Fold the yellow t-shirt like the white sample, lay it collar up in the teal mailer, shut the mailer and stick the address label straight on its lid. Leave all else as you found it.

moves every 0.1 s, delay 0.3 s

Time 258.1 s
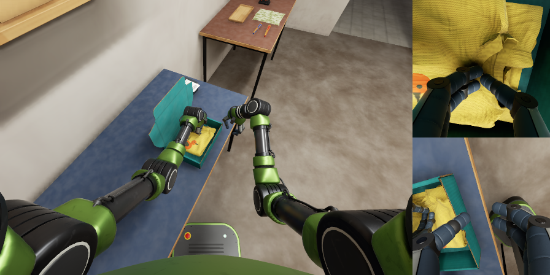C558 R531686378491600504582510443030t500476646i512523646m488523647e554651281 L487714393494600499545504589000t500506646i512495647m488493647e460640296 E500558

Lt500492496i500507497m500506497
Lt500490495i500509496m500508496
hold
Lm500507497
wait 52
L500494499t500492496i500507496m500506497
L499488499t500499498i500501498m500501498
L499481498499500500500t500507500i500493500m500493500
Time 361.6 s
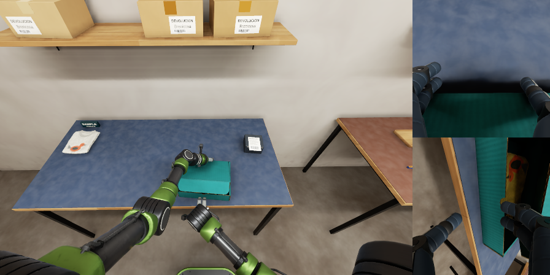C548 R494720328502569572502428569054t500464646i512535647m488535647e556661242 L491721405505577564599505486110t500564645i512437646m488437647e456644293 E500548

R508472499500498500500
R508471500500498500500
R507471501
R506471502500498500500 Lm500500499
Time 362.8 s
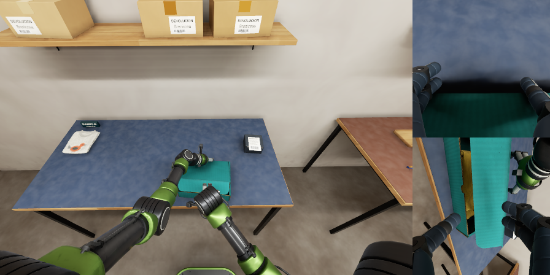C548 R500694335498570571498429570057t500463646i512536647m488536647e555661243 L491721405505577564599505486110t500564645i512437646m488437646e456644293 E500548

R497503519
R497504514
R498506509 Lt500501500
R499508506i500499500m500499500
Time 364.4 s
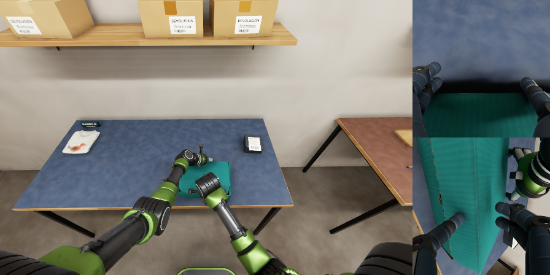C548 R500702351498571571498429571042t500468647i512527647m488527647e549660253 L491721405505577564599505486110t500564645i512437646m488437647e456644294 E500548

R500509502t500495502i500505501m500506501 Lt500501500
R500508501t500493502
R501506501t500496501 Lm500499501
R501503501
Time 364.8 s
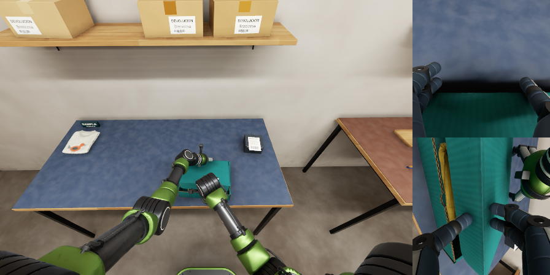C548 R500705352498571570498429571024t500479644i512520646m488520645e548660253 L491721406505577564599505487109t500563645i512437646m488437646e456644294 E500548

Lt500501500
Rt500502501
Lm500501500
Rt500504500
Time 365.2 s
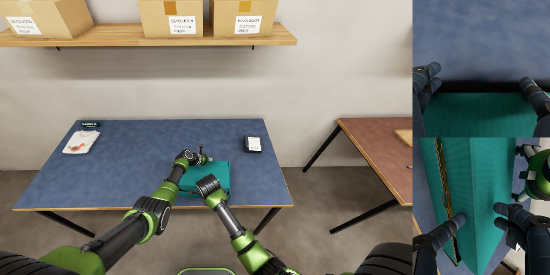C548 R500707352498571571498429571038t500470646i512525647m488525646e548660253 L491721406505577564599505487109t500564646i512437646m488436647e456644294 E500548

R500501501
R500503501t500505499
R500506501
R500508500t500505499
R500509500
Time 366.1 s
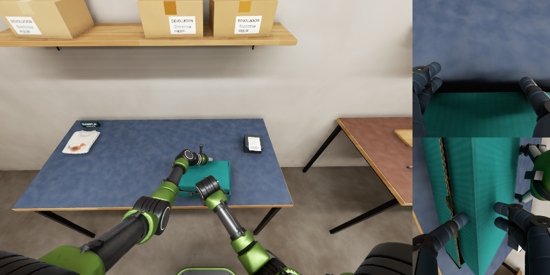C548 R500710351498571570498430571035t500473645i512525647m488526646e549661253 L491721406505576564599505487109t500564646i512437646m488437647e456644294 E500548

R500503495499500500500t500501500i500503500m500502500 Lt500502500
R500503493498500500500t500499500
R499504491497500500500t500497500i500503500m500503500
R499507490t500495500i500503500m500504500
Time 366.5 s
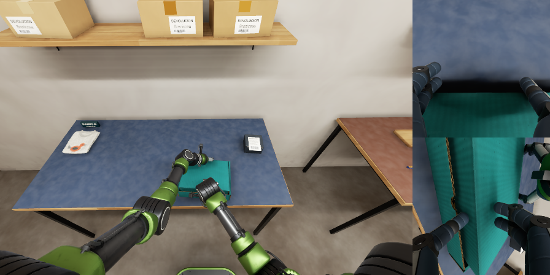C548 R500713350498571570498430571034t500474646i512525647m488526646e549661252 L491721406505576564599505487109t500564645i512437646m488437647e456644294 E500548

R499509490497500500500t500495500m500503500
R500511492497500500500t500494500i500504500m500504500
R500512494497500500500
R500513496497500500500i500502500m500502500
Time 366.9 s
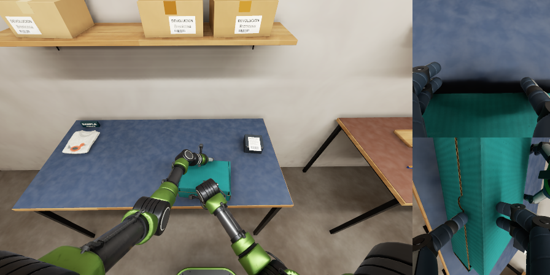C548 R500714348498573568498432573040t500472646i512529647m488529646e549661251 L491721405505577564599505486110t500565645i512437646m488437647e456644293 E500548

R500512498i500501500m500501500 Lt500500499
R500511499498500500500 Lt500500499
R500510499 Lt500499500
R500508499
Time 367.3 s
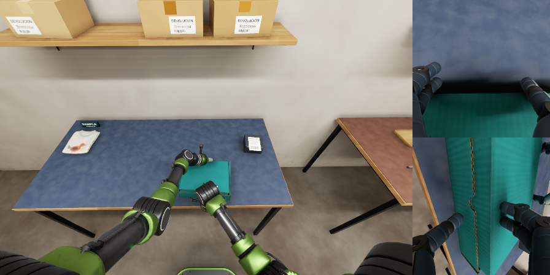C548 R499719346498575566498434575050t500466646i512534647m488533647e549661251 L491721405505577564599505486110t500565645i512437646m488437647e456644293 E500548

R500507499i500499500 Lt500500501
R500505500m500499500
R500504500
hold
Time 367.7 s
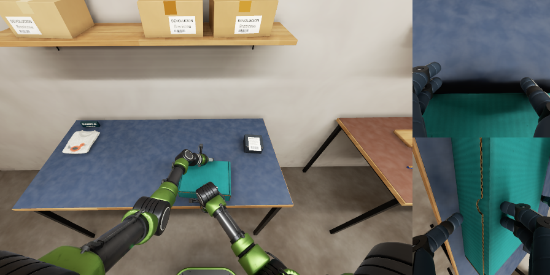C548 R499722345498576564498436576051t500466646i512534647m488534646e549661252 L491721405505577564599505486110t500564645i512437646m488437647e456644293 E500548

Ri500498500
hold
Rm500498500
hold
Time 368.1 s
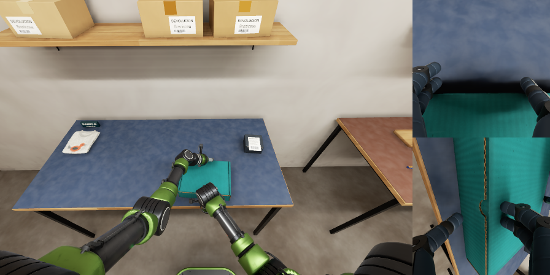C548 R499724345498576564498436576051t500466646i512534647m488534646e549661252 L491721405505577564599505486110t500564646i512437646m488437647e456644293 E500548

Ri500498500
R500501499
R500502499i500498500
R500503499 Lt500499499
R500503499i500498500
hold
R501502499
hold
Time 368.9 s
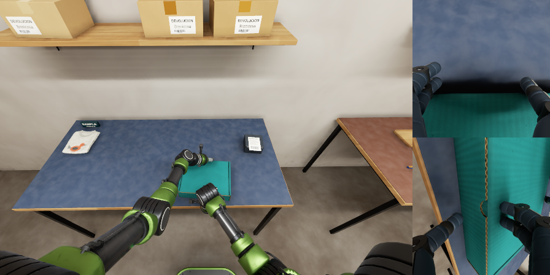C548 R499725345498576564498436576050t500466646i512533647m488533646e549661252 L491721405505577564599505486110t500564645i512437646m488437647e456644293 E500548

Lt500500501
hold
hold
Rm500499501
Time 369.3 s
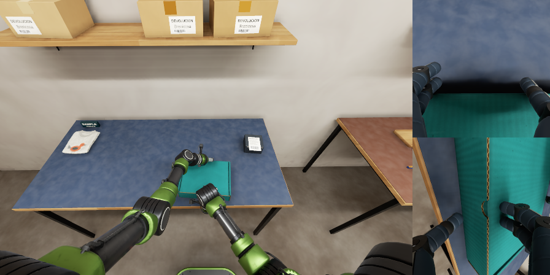C548 R499725345498576565498435576050t500466646i512533647m488533646e549661252 L491721405505577564599505486110t500564645i512437646m488437647e456644293 E500548

R500500499 L500499499
R500495497 L500496502
R501490494m500498500 L500493504
R503483494502500500500i500499500 L500489504
R507478496504501500500i500501500m500500499 L500486502
R515475498506501500500 L499485499
R524475498507501500500m500501500 L497485498t500496500i500505500m500504500
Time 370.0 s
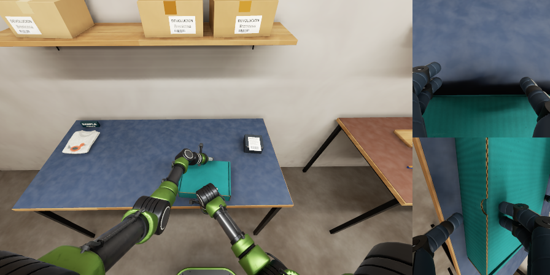C548 R500723344498577564498436577049t500466646i512532647m488532647e549661251 L491720406505577564599505486109t500564646i512437646m488437647e456644294 E500548

R532476499508501500500m500501500 L495485498
R538478500509501500500t500504500i500496500m500496500 L494484499t500496500i500505500m500504500
R542482501509501500500t500505500i500495500m500495500 L494484499500501500500t500496500i500506500m500505500
R545488503509501500500t500505500i500495500m500495500 L492485498500502500500t500496500i500506500
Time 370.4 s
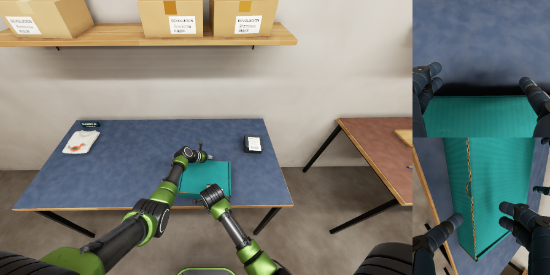C548 R507714344498571570499430571049t500466646i512533647m488532647e554661244 L490715406505577564599505486103t500561646i512441646m488440647e455646291 E500548

R545494506509502499500t500505500i500495500m500495500 L491487496500504500500t500496500i500506500m500505500
R545499510509502499500t500505500i500495500m500495500 L490488495500506499500t500496500i500506500m500505500
R544501514508502499500t500503499i500498499m500498499 L489489493499506498500t500496500i500506500m500505500
R544502517507502499500t500510497i500492498m500492498 L488490493499506498500t500496500i500506500m500505500
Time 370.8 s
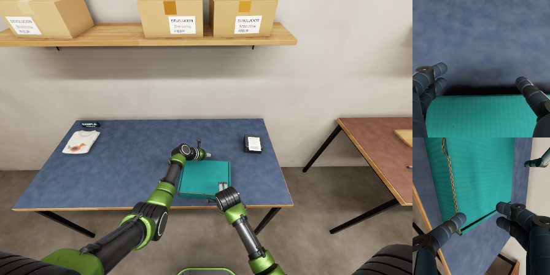C548 R520709345499564577500423564040t500471646i512528647m488528647e558661237 L488710406506577564599505484094t500557646i512447646m488444647e454647290 E500548

R542503519506501499500t500504499i500497499m500497499 L488491492499506499500t500496500i500506500m500505500
R541503521506501500500t500509497i500493498m500493498 L488492491499506499500t500496500i500506500m500505500
R540503522506501500500t500496502i500502501m500502501 L487492491499505499500t500496500i500505500m500505500
R540503524506502500500 L488492491500505499500t500495500i500505500m500505500
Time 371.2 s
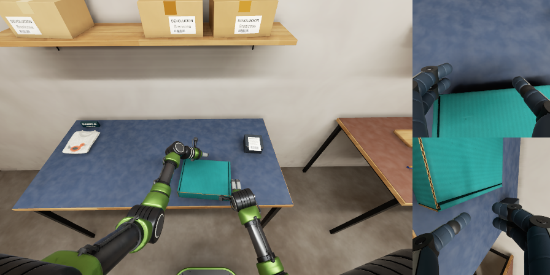C548 R536709351501557582500418557026t500479644i512522645m488521645e559661232 L484707404512577563597503477083t500552646i512454646m488450647e451648288 E500548

R539504525506502499500 L487493491500506499500t500495500i500505500m500505500
R537504527506502499500 L488493491499506499500t500495500i500505500m500505500
R535504530507502499500 L487494491499506499500t500495500i500505500m500505500
R532505532507502500500 L488494491499506499500t500495500i500505500m500505500
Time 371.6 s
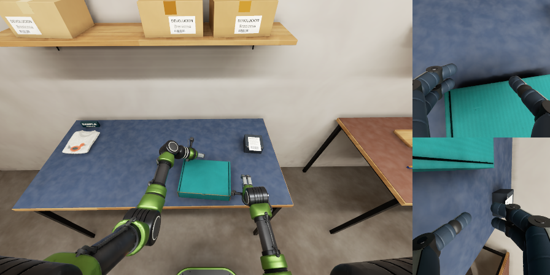C548 R550710360501551586501414551028t500477645i512522646m488522646e556661234 L480704401517577561596502471072t500547646i512460646m488456647e448649286 E500548

R528506536507502500500 L488495491499506499500t500495500i500505500m500505500
R524507538506502500500 L488496492499506499500t500495500i500505500m500505500
R521508540505502499500 L489497493499505500500t500495500i500505500m500505500
R518509540504502499500 L490497493500505500500t500495500i500505500m500505500
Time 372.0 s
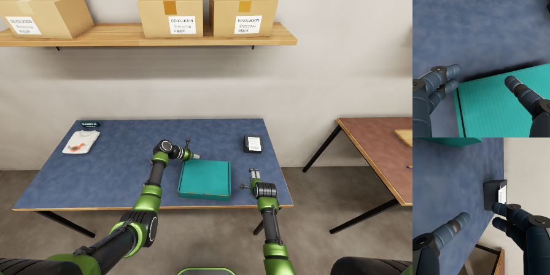C548 R563712371503544590502410544029t500476646i512523646m488522646e555661242 L476702398523578559593501463060t500541646i512466646m488462647e446650285 E500548

R516509541504501499500 L491497494500504500500t500495500i500505500m500505500
R515510541504501500500 L492498493500504500500t500495500i500505500m500505500
R513510540504501500500 L493498494499504501500t500495500i500505500m500505500
R511510537503502500500 L493498495499504501500t500495500i500505500m500505500
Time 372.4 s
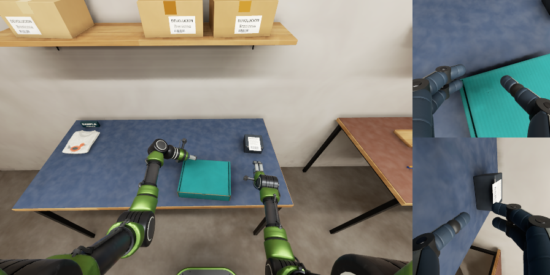C548 R570716388506537593502407537029t500476646i512523646m488522646e558660259 L472701395527578557590500457047t500534646i512472646m488468647e444650285 E500548

R507508532503501500500 L495498496t500494500i500505500m500505500
R505507528502501500500 L496499497500502500500t500494500i500505500m500505500
R504506522502501499500 L497499497500502500500t500494500i500504500m500505500
R502504517 L498499497500502500500t500494500i500504500m500505500
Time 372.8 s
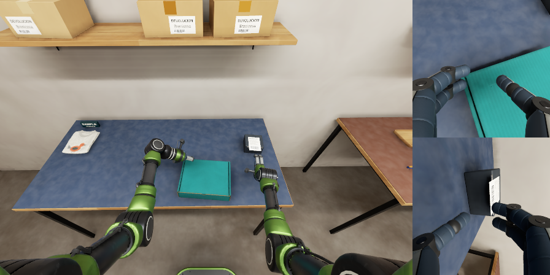C548 R574720402507533594503406533029t500476646i512523646m488522646e560656274 L470701393529579555588500453035t500528646i512478646m488474647e443650285 E500548

R501503510501500500500 Lt500494500i500504500m500505500
Lt500494500i500504500m500505500
Lt500494500i500505500m500505500
R500498499 Lt500494500i500505500m500505500
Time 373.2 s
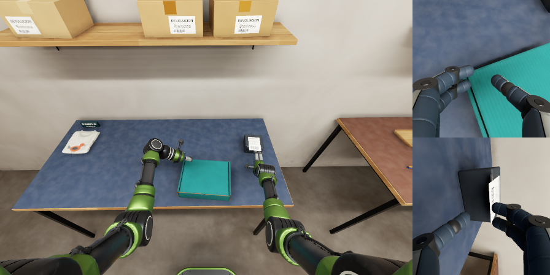C548 R575722409508531595502405531029t500476646i512523646m488522646e561652283 L469701393530579554587500451022t500521646i512483646m488480647e442650285 E500548

Lt500494500i500505500m500505500
Li500503500m500505500
Lt500498499m500502499
Lt500495498i500504499m500504499
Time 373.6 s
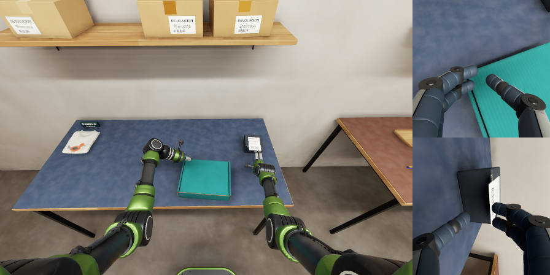C548 R575722410507531595503405531029t500476646i512523646m488522646e561651284 L469701393530579554587500451011t500514646i512488646m488485647e442650285 E500548

R499498499 Lt500499500i500501500m500502500
Lt500501500
Lt500502501i500499501
hold
Li500499500
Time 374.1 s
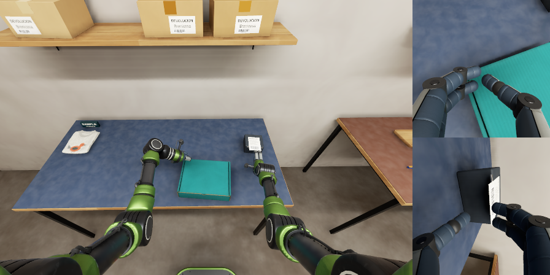C548 R575722410507531595503405531029t500476646i512523646m488522646e561651284 L469701393530579554587500451002t500509645i512491646m488490646e442650285 E500548

hold
R500499501
R501498505
R501497510
R502498514
R502498516t500501499
R502497517t500505499i500498500m500498500
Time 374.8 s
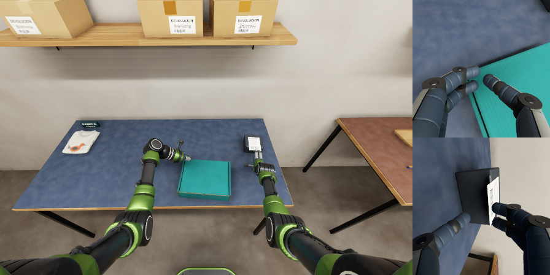C548 R575721411507531595503405531029t500476646i512523646m488522646e561651285 L469701393530579554587500451004t500511646i512490647m488490647e442650285 E500548

R501497515t500504500
R501497514t500501500i500499500m500499500
R501498510t500504499i500496499m500496499
Rt500501500i500500501m500500501
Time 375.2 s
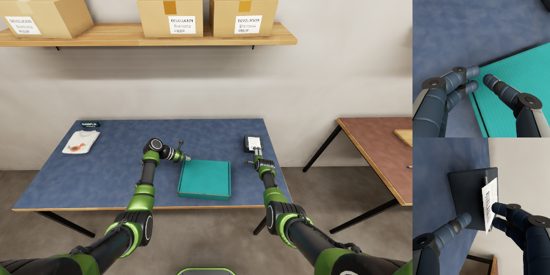C548 R576721417507531595503405531026t500478645i512522646m488522646e562646292 L469701393530579554587500451004t500511646i512490647m488490647e442650285 E500548

Rt500503500i500498500m500498500
Rt500499501m500500501
Rt500502499i500498499m500498499
Rt500502500i500497500m500497500
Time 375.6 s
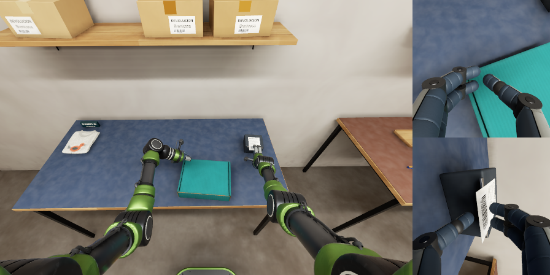C548 R576721421507531595503405531022t500481645i512520646m488520646e563641299 L469701392530579554587500451004t500511646i512490647m488490647e442650284 E500548

Rt500504500i500496500m500495500
Rt500503501
Rt500504500i500496500m500495500
Rt500504500i500496500m500495500
Rt500505500i500496500m500495500
Ri500496500m500495500
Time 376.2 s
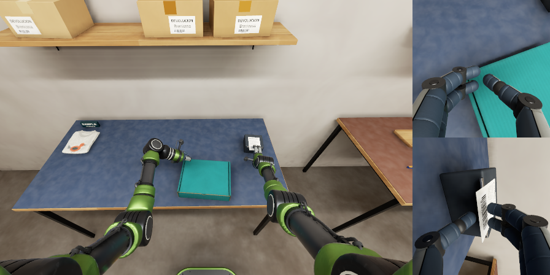C548 R576721421507531595503405531014t500485645i512516646m488515647e563641300 L469701392530579554587500451004t500511646i512490647m488490647e442650285 E500548

Rt500504500i500496500m500495500
Rt500504500i500496500m500495500
Rt500504500i500496500m500500499
Ri500496500m500500499
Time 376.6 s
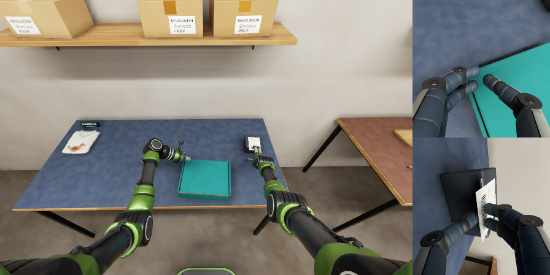C548 R576721421507531595503405531003t500490645i512511646m488509647e563641300 L469701392530579554587500451004t500511646i512490647m488490647e442650285 E500548

Rt500502499i500499500m500497499
Rt500504497i500497498m500493498
Rt500506497i500495498m500492498
hold
Ri500496498m500494498
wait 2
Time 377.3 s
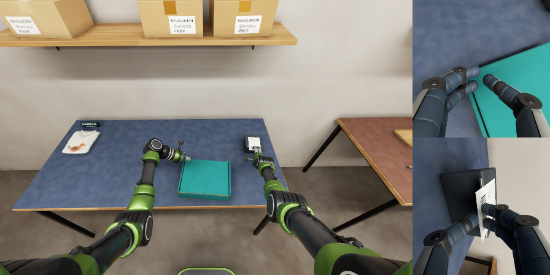C548 R576721421507531595503405531000t500493645i512508646m488508647e563641300 L469701393530579554587500451004t500511646i512490647m488490647e442650285 E500548

hold
R500498497t500509496i500494498m500492497
R499497495t500510495i500493497m500491496
R499497493
R499497491
R499498489
R498498487i500493497m500490496
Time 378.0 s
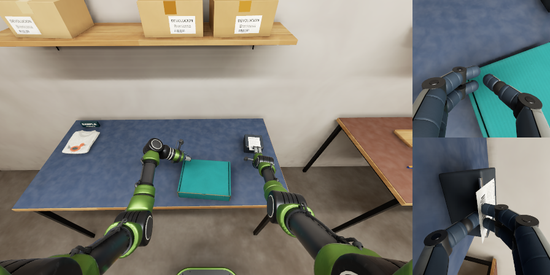C548 R576720420507531595503405530000t500494645i512508646m488508647e563642299 L469701392530579554587500451004t500511646i512490647m488490647e442650284 E500548

R499496489
R499496492
R499497493t500507497i500491496m500489495
R499497493
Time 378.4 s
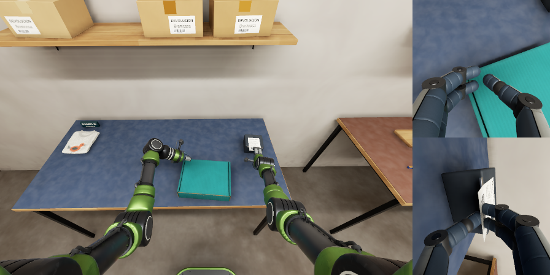C548 R576720418507531595503405531000t500495644i512508646m488508647e562645294 L469701392530579554587500451004t500511646i512490647m488490647e442650284 E500548

R499497494
R500497494
R500497496
hold
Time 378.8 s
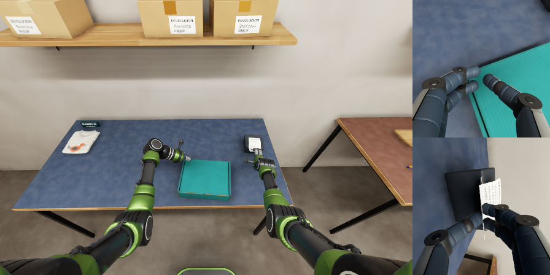C548 R576719415507531595503405531000t500495644i512508646m488508647e562648290 L469701393530579554587500451004t500511646i512490647m488490647e442650285 E500548

hold
hold
R499495497t500506498m500491496
R499491494t500505499i500492497
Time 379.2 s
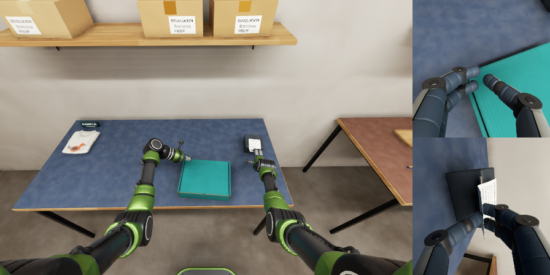C548 R576719414507531595503405531000t500495644i512508646m488507647e562649288 L469701393530579554587500451004t500511646i512490647m488490647e442650285 E500548

R499487490t500504499i500493497m500492497
R499485487i500495498m500494498
R498481482i500497498m500496498
R497480481
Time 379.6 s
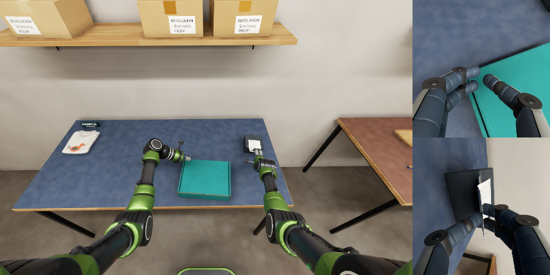C548 R576717413507531595503405531000t500494645i512507646m488507647e561650286 L469701392530579554587500451004t500511646i512490647m488490647e442650284 E500548

R496478479m500496498 L499499499
R494478478
R490477478499500500500
R485477478i500497499
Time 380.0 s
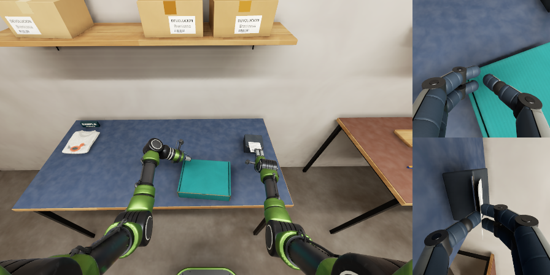C548 R575712409507531595503405531000t500493646i512507645m488506646e560654279 L469701393530579554587500451004t500511646i512490647m488490647e442650285 E500548

R481478478499500500500
R478481478499500500500
R477483479m500496499
R476486480499500500500
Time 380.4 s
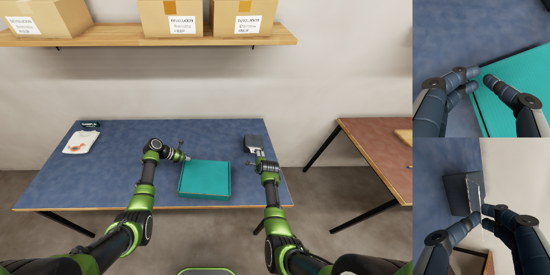C548 R572704401507532594503405532000t500493646i512507645m488506646e559657269 L469701393530579554587500451004t500511646i512490647m488490647e442650285 E500548

R474489479
R473490480499500500500
R471493481499500500500
R470494482
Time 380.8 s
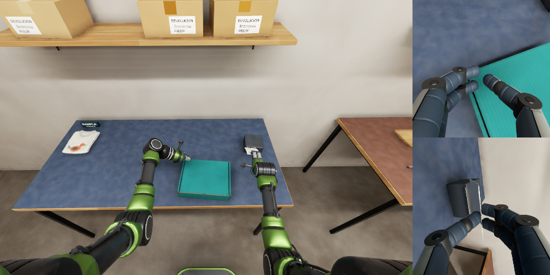C548 R564698394508533594503406533000t500493646i512507646m488506647e556659261 L469701393530579554587500451004t500511646i512490647m488490647e442650285 E500548

R469496484499499500500
R468497485
R467497487498500501500
R467497487
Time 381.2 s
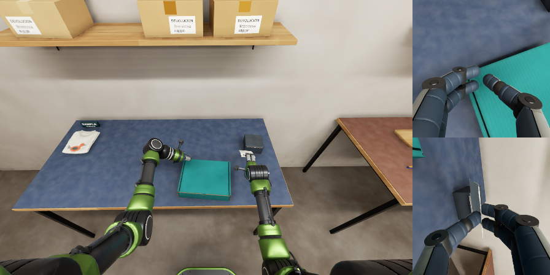C548 R553695386508535593503406535000t500493646i512507646m488506647e555661253 L469701393530579554587500451004t500511646i512490647m488490647e442650285 E500548

R467497488
R467498488499499500500
R467497489
R467498489499500500500
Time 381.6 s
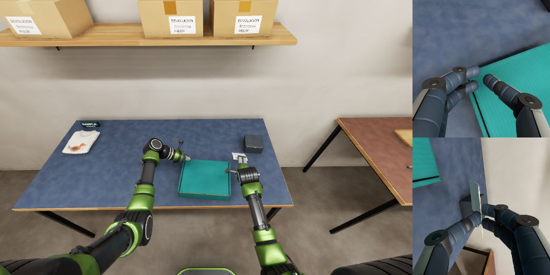C548 R543694382508537593503407537000t500493646i512507646m488506647e554661251 L469701393530579554587500451004t500511646i512490647m488490647e442650285 E500548

R467498489499500500500
R466498489
R466498489499499500500
R467499490
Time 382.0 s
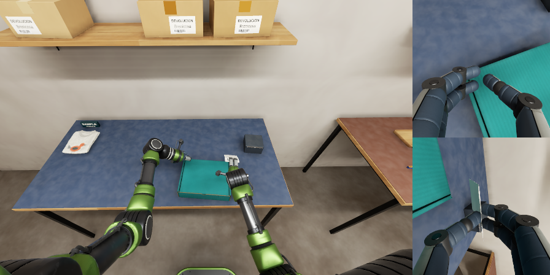C548 R531694378507538592503407538000t500493646i512507646m488506647e553661250 L469701393530579554587500451004t500511646i512490647m488490647e442650285 E500548

R467499490
R468499490499500501500
R470498491
R472498492
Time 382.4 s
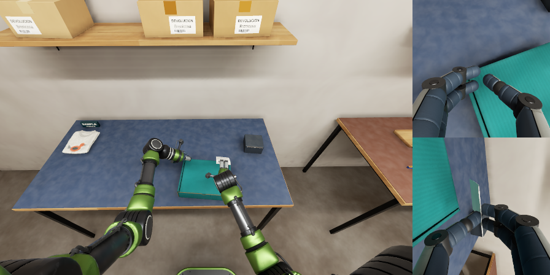C548 R519693374507539592503408539000t500493646i512507646m488506647e552661251 L469701393530579554587500451004t500511646i512490647m488490647e442650285 E500548

R476499493499500500500
R480500493
R484500494t500507496i500497499
R487499495
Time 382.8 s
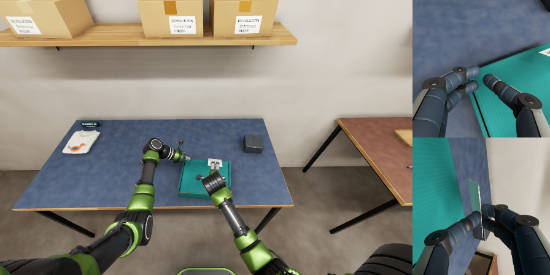C548 R508693371507540592504408540000t500493646i512507646m488506647e549660253 L469701393530579554587500451004t500511646i512490647m488490647e442650285 E500548

R492499497
hold
hold
hold
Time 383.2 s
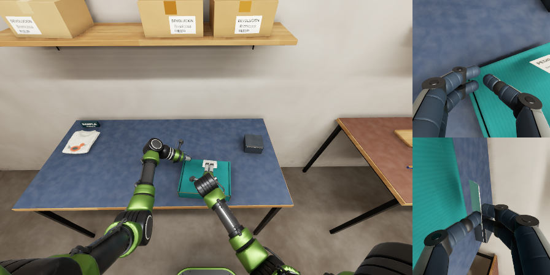C548 R502693369507540591503409540000t500493645i512507646m488506647e547660254 L469701393530579554587500451004t500511646i512490647m488490647e442650285 E500548

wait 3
R501500499
hold
hold
L502500498498499499500
R500501499 L503501497496498499500
R499503498 L505502496493497498500
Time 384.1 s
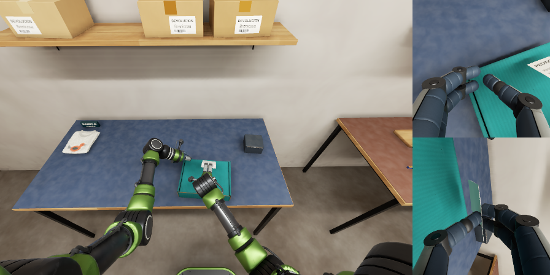C548 R501694369507541591503409540000t500493645i512507646m488506647e547660254 L469701393530579554587500451004t500511646i512490647m488490647e442650285 E500548

R498505498 L506502496491496498500
R498506498500499499500 L507503495489495497500
R498506498 L507504494488495497500
R498506498 L507504494488495497500
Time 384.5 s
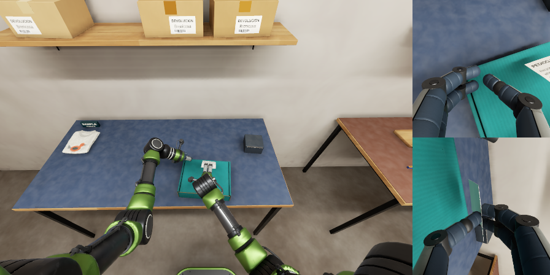C548 R501694369507541591503409540000t500493645i512507646m488506647e547660254 L470701392530581550588496453004t500511646i512490647m488490647e443650286 E500548

R498507497 L508504494488495497500
R498507497 L508504494488494496500
R497507497500500499500 L507504494488494496500
R497506498 L507504495488494497500
